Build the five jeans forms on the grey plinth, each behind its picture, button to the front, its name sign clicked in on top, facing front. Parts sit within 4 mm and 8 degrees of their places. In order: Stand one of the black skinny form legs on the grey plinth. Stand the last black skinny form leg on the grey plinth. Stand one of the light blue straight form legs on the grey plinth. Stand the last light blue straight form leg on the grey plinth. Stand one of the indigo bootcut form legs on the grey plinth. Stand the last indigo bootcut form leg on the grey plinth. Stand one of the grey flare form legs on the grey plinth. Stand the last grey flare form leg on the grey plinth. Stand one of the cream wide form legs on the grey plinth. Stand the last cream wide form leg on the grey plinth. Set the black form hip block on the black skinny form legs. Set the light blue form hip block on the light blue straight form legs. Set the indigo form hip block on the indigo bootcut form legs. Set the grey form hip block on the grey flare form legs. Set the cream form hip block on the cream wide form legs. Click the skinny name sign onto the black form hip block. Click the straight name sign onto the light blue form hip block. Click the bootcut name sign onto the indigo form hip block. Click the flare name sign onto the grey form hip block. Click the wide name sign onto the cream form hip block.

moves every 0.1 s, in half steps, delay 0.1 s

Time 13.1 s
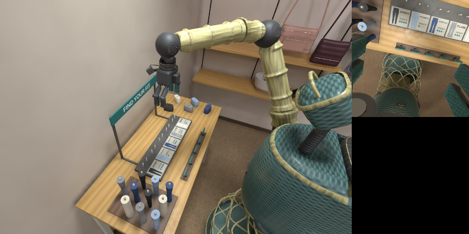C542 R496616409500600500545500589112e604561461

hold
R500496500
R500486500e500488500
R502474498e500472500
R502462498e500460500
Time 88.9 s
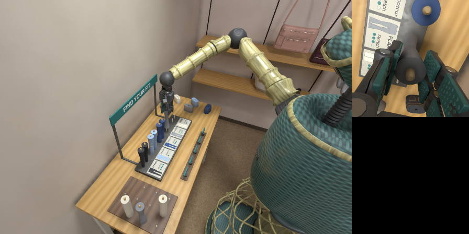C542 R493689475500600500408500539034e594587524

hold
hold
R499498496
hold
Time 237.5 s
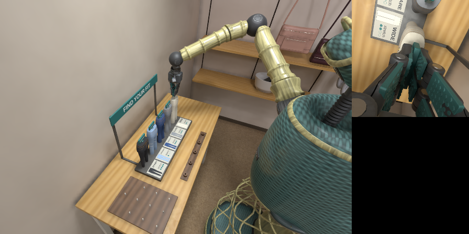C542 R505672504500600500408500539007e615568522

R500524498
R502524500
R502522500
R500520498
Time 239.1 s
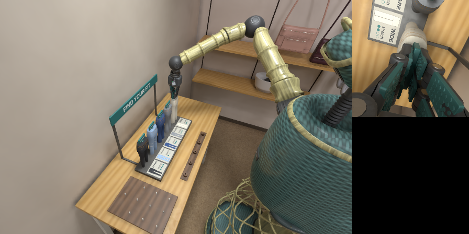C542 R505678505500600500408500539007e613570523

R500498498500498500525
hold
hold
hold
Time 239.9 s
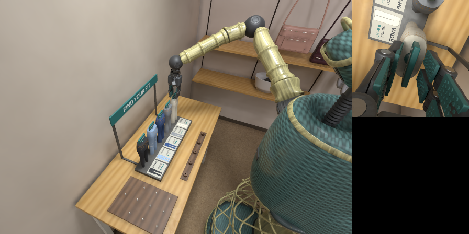C542 R505676505500600500408500539033e614569522

R518410490e538476498
R543426480e555478500
R569448471e571486507
R588466464e585496512
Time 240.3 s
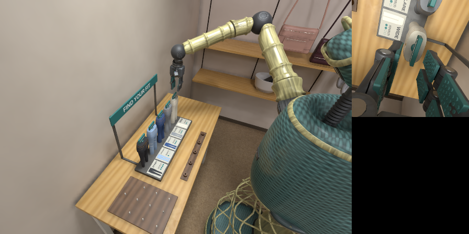C542 R511657502499600500408499539033e627563522

R598476460e589502513
R601482458e591510513
R597482458e587520516
R579486467e568538522
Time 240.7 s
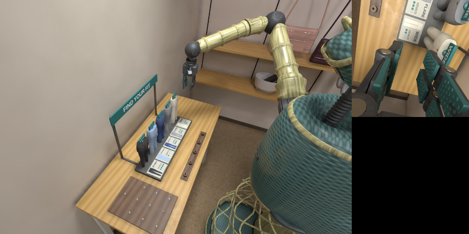C542 R532652493499600500408499539033e647566525

R556490476e546548525
R528498488e522534518
R509502496e506514507
Re496502501
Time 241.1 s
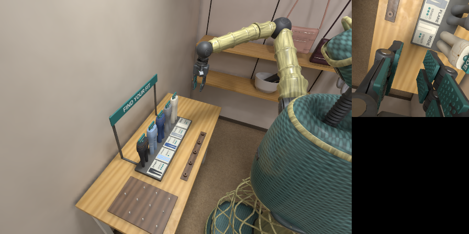C542 R542650489499600500408499539033e654572529

hold
hold
hold
hold
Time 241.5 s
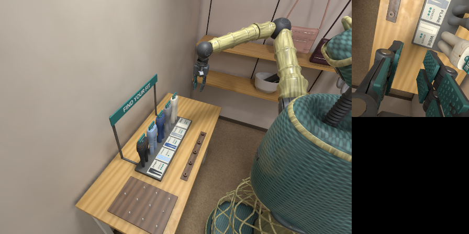C542 R542650489500600500408500539033e654573529

hold
hold
hold
hold
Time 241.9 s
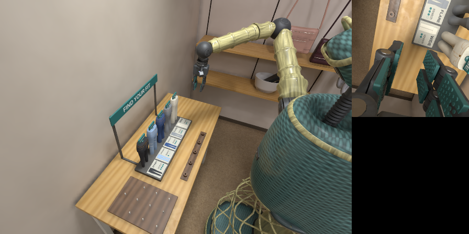C542 R542650489500600500408500539033e654573529

hold
hold
hold
hold
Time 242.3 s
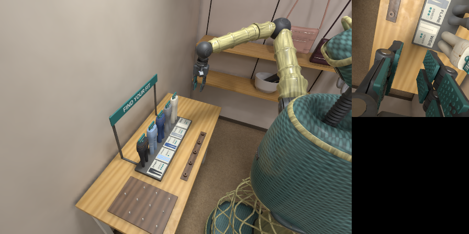C542 R542650489500600500408500539033e654573529

done
